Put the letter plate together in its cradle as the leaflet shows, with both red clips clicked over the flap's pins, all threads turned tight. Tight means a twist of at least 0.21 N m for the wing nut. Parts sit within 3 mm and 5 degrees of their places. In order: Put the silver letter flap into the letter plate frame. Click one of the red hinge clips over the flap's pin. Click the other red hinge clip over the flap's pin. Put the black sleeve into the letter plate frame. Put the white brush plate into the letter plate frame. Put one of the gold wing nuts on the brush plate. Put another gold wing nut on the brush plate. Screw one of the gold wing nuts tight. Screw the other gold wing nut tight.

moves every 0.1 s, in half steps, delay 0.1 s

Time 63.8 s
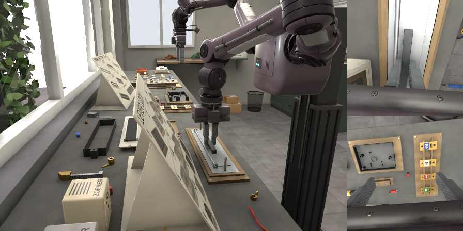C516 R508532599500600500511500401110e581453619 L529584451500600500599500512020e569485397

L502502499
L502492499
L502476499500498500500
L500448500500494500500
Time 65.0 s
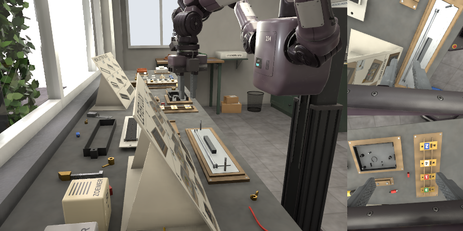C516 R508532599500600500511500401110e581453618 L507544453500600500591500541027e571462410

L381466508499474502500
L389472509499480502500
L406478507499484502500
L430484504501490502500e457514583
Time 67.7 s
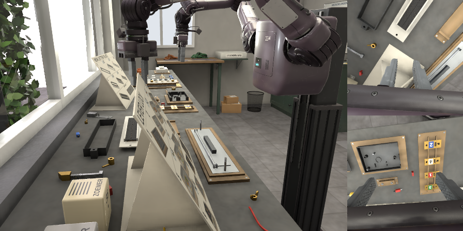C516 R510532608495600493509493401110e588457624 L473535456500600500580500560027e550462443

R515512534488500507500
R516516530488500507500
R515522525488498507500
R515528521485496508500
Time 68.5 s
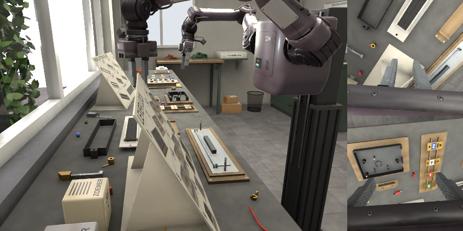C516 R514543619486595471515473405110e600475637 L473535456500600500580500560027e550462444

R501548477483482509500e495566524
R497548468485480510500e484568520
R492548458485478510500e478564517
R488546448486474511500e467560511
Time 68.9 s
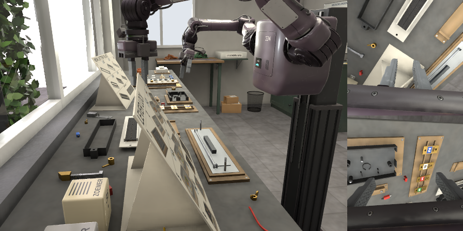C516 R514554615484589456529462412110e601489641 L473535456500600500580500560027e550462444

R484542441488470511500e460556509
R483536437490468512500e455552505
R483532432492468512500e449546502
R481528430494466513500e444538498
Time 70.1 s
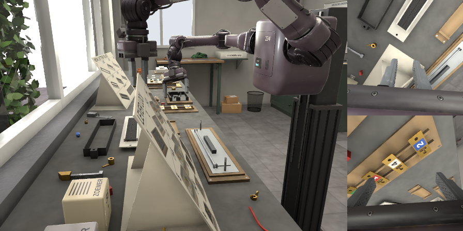C516 R502572577504584446590474466110e570506639 L473535456500600500580500560027e550462443

R490496499520472510500e458464479
R491492508522476511500e466462480
R492490514522478509500e469460478 L504498499
R489488522522480509500e473456477
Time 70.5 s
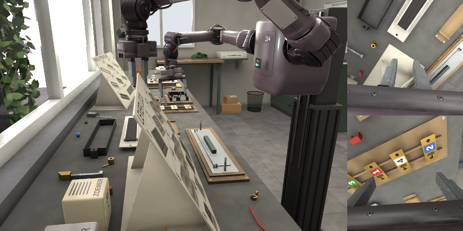C516 R499571576507591460598485484110e562498635 L473535456500600500580500560027e550462443

R488486528522482509500e479456479
R489482530521484508500e482458478
R490480533521486506500e489460482
R490480533521490506500e491464483
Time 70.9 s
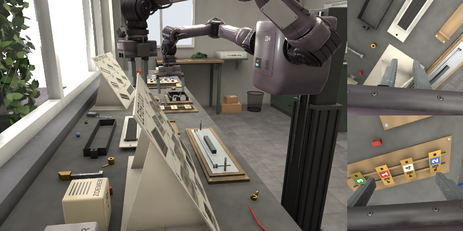C516 R496568582506597476600493497110e558489631 L473535456500600500580500560027e550462443

R492478533519490506500e494464484
R493478531515492505500e496466484
R493480529513494504500e496470484
R496482526513494504500e498476487
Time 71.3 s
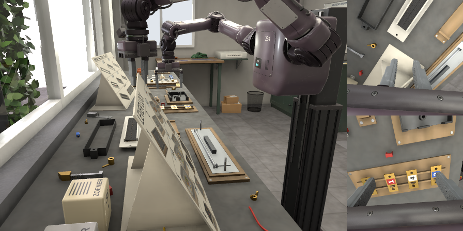C516 R494564590503599490600497503110e558482628 L473535456500600500580500560027e550462443

R498484520512496503500e497480489
R500486515508498502500e497484491
R501490511506498502500e496488493
R502494507
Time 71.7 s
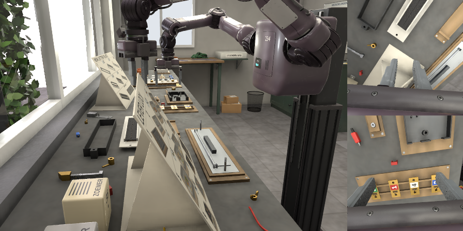C516 R492561595500600498600500506110e559477627 L473535456500600500580500560027e550462443

hold
hold
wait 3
R506496495
hold
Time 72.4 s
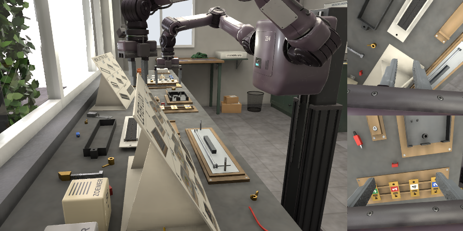C516 R492560596500600500600500507110e559477626 L473535456500600500580500560027e550462443

hold
hold
R497504497500500500460
R488514497500500500460
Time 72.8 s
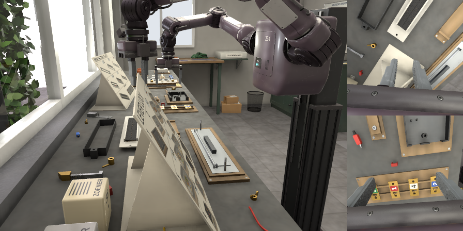C516 R493560596500600500600500507110e559477627 L473535456500600500580500560027e550462443

R481530494502500501460
R473544494
R473558494e463526485
R479566494499500502460e467540492
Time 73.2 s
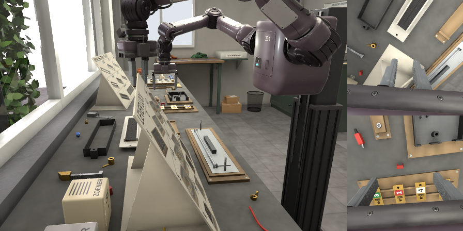C516 R487568595500600500600500507093e554478624 L473535456500600500580500560027e550462443

R490560497499500502460e475544499
R498546499499500502462e484534499
R502530499e488522498
R502516499e490514497
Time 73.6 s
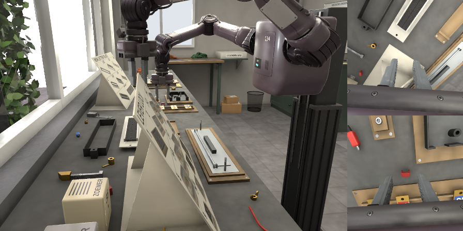C516 R485581594500600500600500507037e549486623 L473535456500600500580500560027e550462443

R503506497e491508495
hold
hold
hold
R504508499
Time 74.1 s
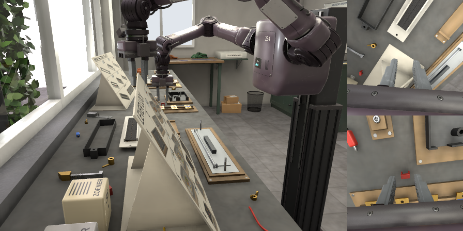C516 R485583594500600500600500507033e549488624 L473535456500600500580500560027e550462443

R504520499500498500500e490516497
R502524499e488522497
R502520499e490518497
R502510501e491510495
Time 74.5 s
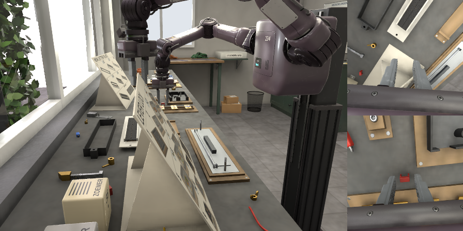C516 R485586594500600500600500508033e548491624 L473535456500600500580500560027e550462443

Re495504496
R502498499
R503498497500500500475
hold
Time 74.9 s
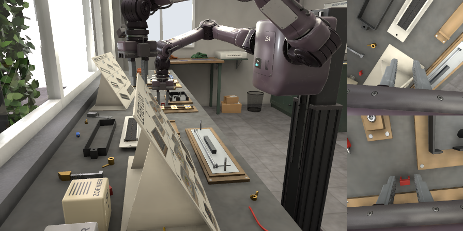C516 R485588594500600500600500508033e548492624 L473535456500600500580500560027e550462443

hold
hold
hold
hold
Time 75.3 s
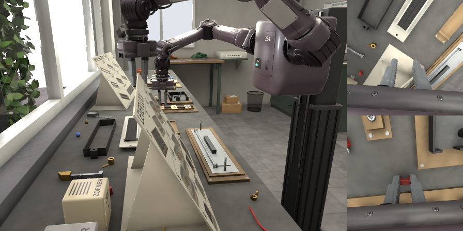C516 R485588594500600500600500508017e548492624 L473535456500600500580500560027e550462443

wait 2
R502484499 L512492502500490500500
R504464495 L522484504500476500500
R512442474 L532472505500452500500e519482493
R519430449 L539466508502430501500e527468493
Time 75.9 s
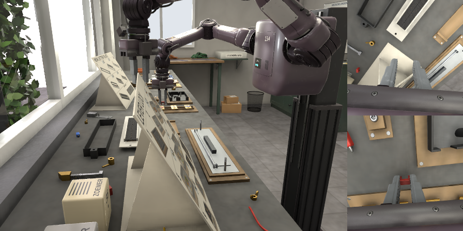C516 R485585594500600500600500508017e549491625 L475533457500600500574500567027e551461442

R528436421502498501500 L543464509502412501500e530468496
R533452397 L543464509500402500500e528472498
R536470386e468472459 L541464510500400500500e527474502
R539484382e465466448 L538464511500402500500e527476502
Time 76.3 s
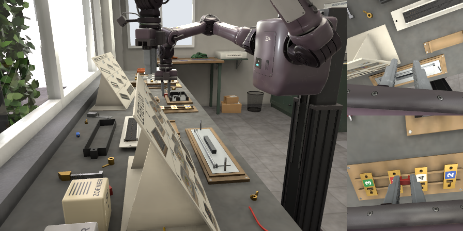C516 R490572578499600501600501509017e547485622 L483526459499600500521500598027e559454440

R540492380e463472443 L539466509500416500500e526478504
R539494382498498499500e458482437 L535470508502434501500e524480503
R541496383e457490433 L528478504500456500500e517486505
R540496380e461480420 L520484504500476500500e510490507
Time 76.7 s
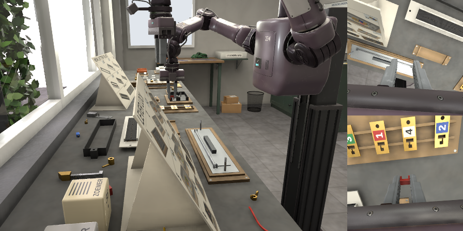C516 R499569552500600501600500509017e540479610 L491518462499600500459500591027e566448439

R538496380e465472408 L512492503501490498500
R539494382500498500500e467484407
R539496382e470496405 L502500499
R539496384e477500403
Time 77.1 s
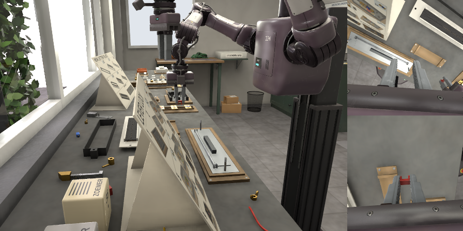C516 R507569526500600501599500510017e532475591 L493516463500600500449500586027e568446439

R541498383e482504399
R540502387e487510398
R535508398e493514406
R528516414e499514418
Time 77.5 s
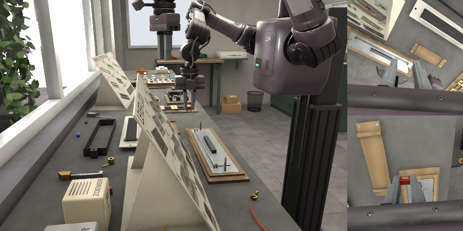C516 R516569500500600501599500510017e528475569 L493516462500600500449500586027e568446439

R518528445e498522445
R511538476e494526471
R504534495
R502526501
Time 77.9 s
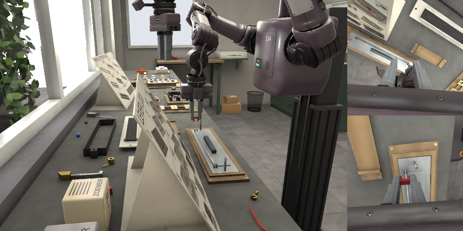C516 R520575486500600501599500510017e528479555 L493517462500600500449500586027e568447439

R501514502
hold
hold
hold
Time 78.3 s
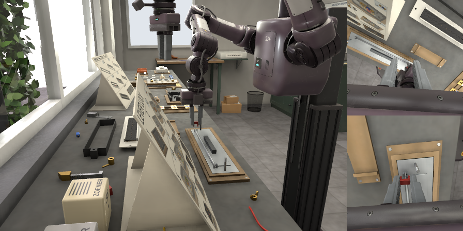C516 R520579486500600501599500510017e527481555 L493516462500600500449500586027e568447439

hold
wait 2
R500500506 L501498504
L500498506
R501498504500498500500
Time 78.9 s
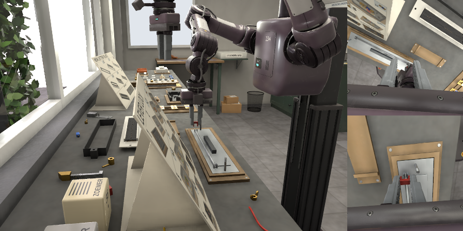C516 R520579487500600501599500510017e527481555 L493516463500600500449500586027e568447440

R501498502
L504498501
hold
R504502499
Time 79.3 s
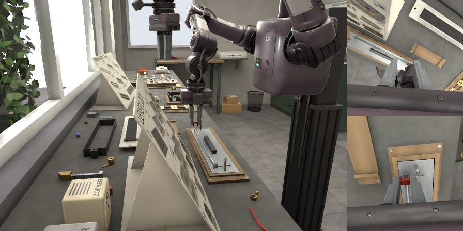C516 R520579487500600501599500511017e527481555 L493516463500600500449500586027e568447440

R504504499
R504506499
R504510501
R502512501
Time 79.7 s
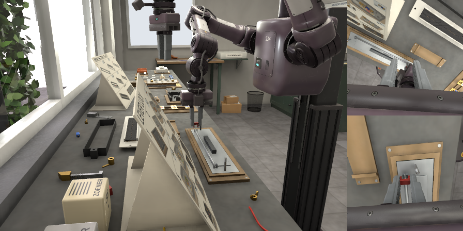C516 R520580486500600501599500511017e527482555 L493516463500600500449500586027e568447440

R502514501
R501514502
R501512502
R502508501498500499500
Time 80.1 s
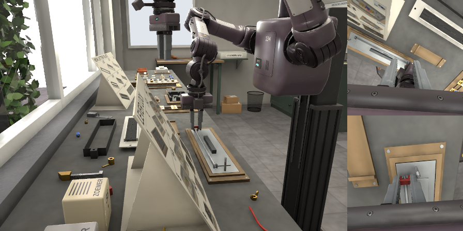C516 R520583486500600501599500511017e526484554 L493516463500600500449500586027e568447440

hold
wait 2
R502504501
R502510501
R502516501
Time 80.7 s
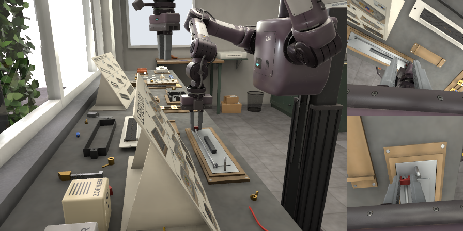C516 R520584486500600500599500511017e526485554 L493516463500600500449500586027e568447440

R502520501
R502524499500500500500
hold
hold
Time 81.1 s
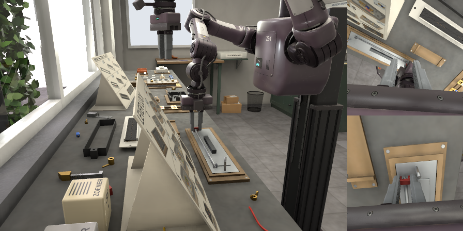C516 R520584486500600500599500511017e526485554 L494516463500600500449500586027e567447440

R502512501
R502504501500500500509
R502500501
hold
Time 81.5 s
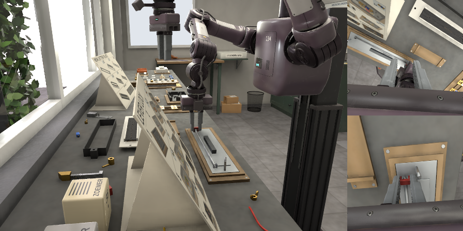C516 R520584486500600500599500511017e526485554 L493517463500600500449500586027e567447440

R502498499
hold
R502494501
R502492501
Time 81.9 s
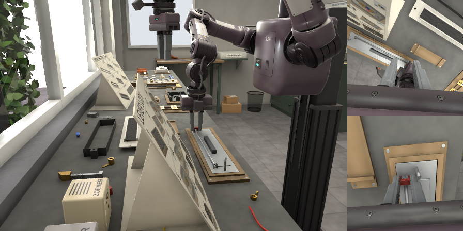C516 R520585486500600500599500511018e526485554 L493516463500600500449500586027e568447440

hold
hold
hold
R503500503
R503502503500500500510
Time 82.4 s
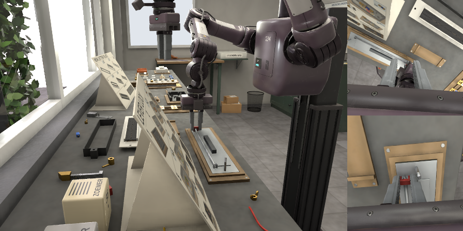C516 R520584486500600500599500511018e526485554 L493516463500600500449500586027e568447440

R501502502500500500509
hold
hold
hold
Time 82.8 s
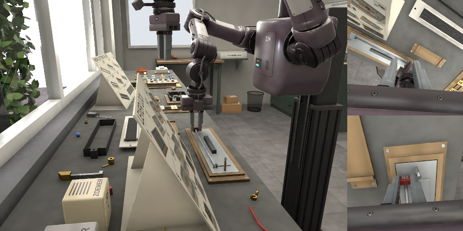C516 R520585486500600500599500511018e526485554 L493516463500600500449500586027e568447440

hold
R502496501
R502482501
R503466503
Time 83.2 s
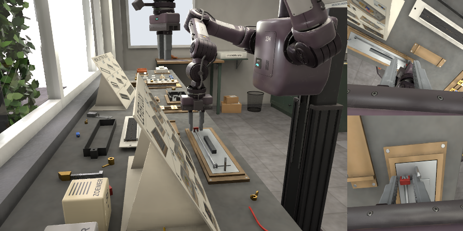C516 R520584486500600500599500511027e526485554 L493516463500600500449500586027e568447440

R505454510500504500500e506472514
R508450523500510500500e507470527
R514460552500522500500e500480556
R523474584500536500500e498492585
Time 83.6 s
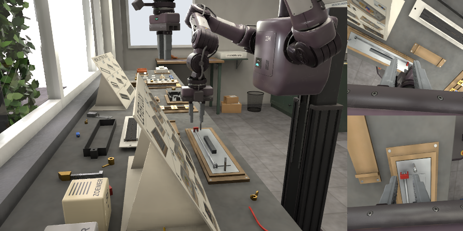C516 R521575488500600500600500508027e527479558 L493516463500600500449500586027e568446440

R527486604500552500500e506484598
R530494609498562499500e515484603
R532496610500568500500e517498605
R535498608501570498500e522512609
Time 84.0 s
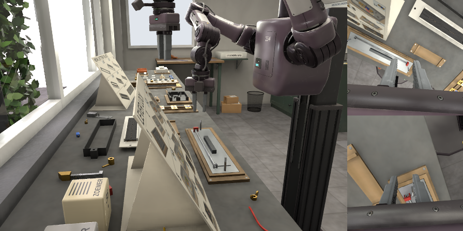C516 R526571509499600499596500471027e529476579 L493516463500600500449500586027e568447440

R533500606501566498500e531516605
R534500604501560498500e546504599
R533498593502548501500e550494584
R530496576502534501500e546500570
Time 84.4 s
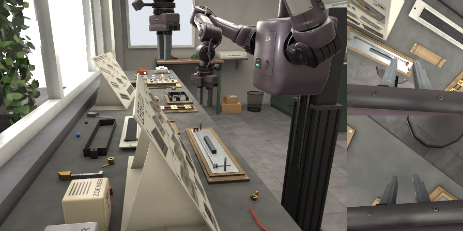C516 R533571533500600499570499428027e536478603 L493516463500600500449500586027e568447440

R522498552501520498500e535508550
R514500531501510498500
R506498514
hold
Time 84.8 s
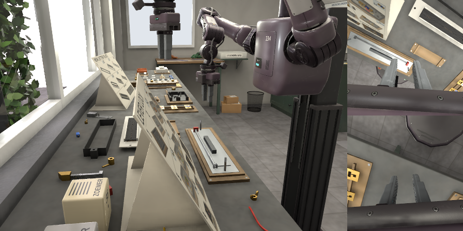C516 R538571545500600499556499417027e545479615 L493516463500600500449500586027e568447440

hold
hold
hold
R502500499
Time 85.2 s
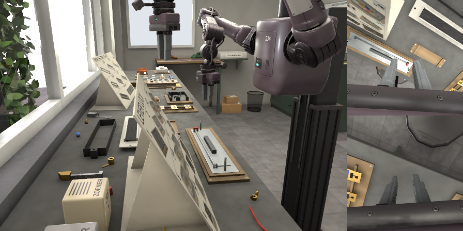C516 R538571546500600500556499417027e545479616 L493516463500600500449500586027e568447440

R503500497
hold
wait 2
R502494499 L502494499
R502482499e497482497 L502482499e498484501
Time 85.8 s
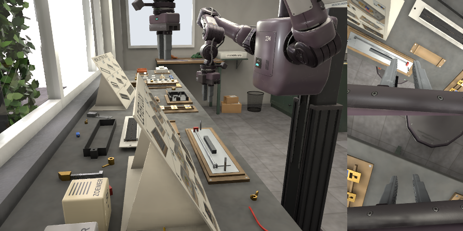C516 R538571546500600500556499417027e545479615 L493516463500600500449500586027e568447440

R502464499e497464497 L504466499e496466499
R502454499e497456497 L504454499e496458501
R502454499e499458498 L502454499e494460505
R502460499e497462497 L502460501e495462503
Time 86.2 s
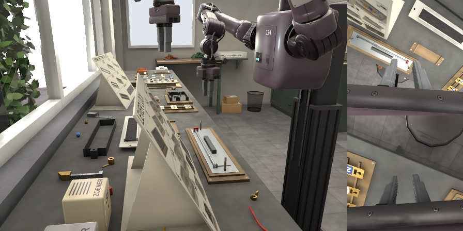C516 R538564545500600500556500417027e545472615 L493509463500600500449500586027e568440440

R500474500e497474497 L502476501e496476501
hold
hold
L502498499
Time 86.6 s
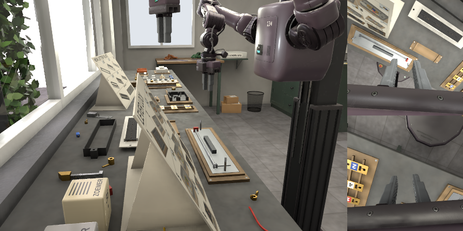C516 R538559546500600500555500417027e544466615 L493504463500600500449500586027e568434440

hold
R504498499
B501501500
B506506500
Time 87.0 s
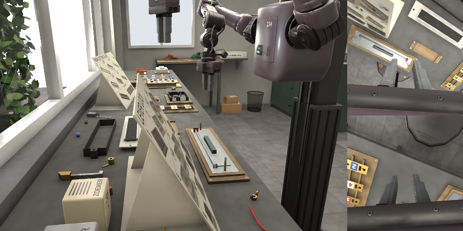C516 R538559546500600500556499417027e545466615 L493504463500600500449500586027e568434440

B515513500
B524521500
B532528501
B538533501
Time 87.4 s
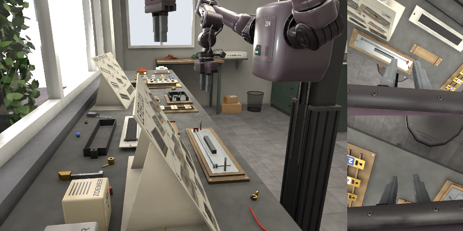C516 R533559541500600499555499417027e539466609 L488503458500600499449500586027e562434434

B542537501
B545540501
B546541501
B546540501
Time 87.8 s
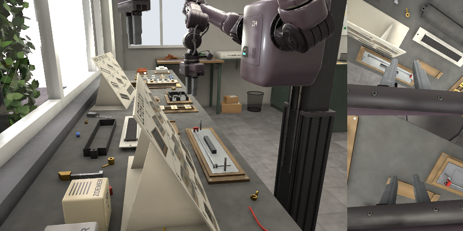C516 R516559521500600500556499417027e522466591 L471504439500600500449500586027e546434416

B544538501
B540535501
B535531500
B528525500
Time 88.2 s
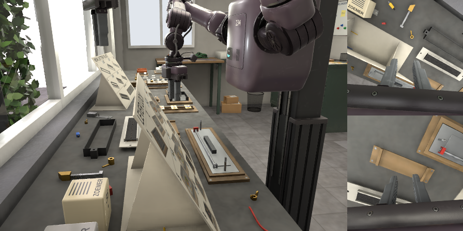C516 R498559502500600500556500417027e505466572 L454504419500600500448500586027e529434397

L507496504499500502500 B521518500
B512511501
hold
hold
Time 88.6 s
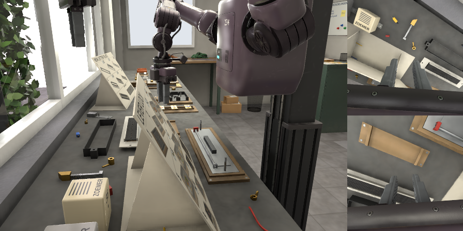C516 R490559491500600500556500417027e496466562 L445504409500600500448500586027e521434386

L510514501500500500507 B500500500
L511540491
L514576475
L521602465500500500500
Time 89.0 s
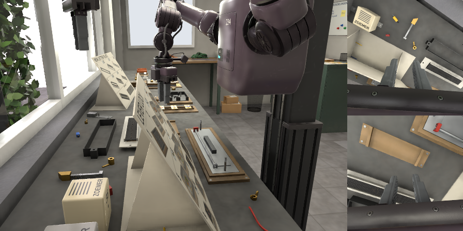C516 R491559493500600499556499417027e496466562 L447507409500600500448500586027e521435382

L529616465
L534620469e485558431
L536622469e483568432
L532624468500502500500e481574438
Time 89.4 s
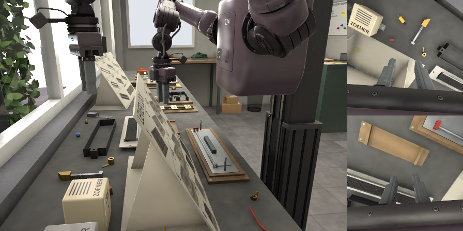C516 R490559491500600500556500417027e496466562 L452533401500600500448500586034e518446366

L528624469e479582446
L528622471e481590451
L524610476e484584464
L520592483e487574475
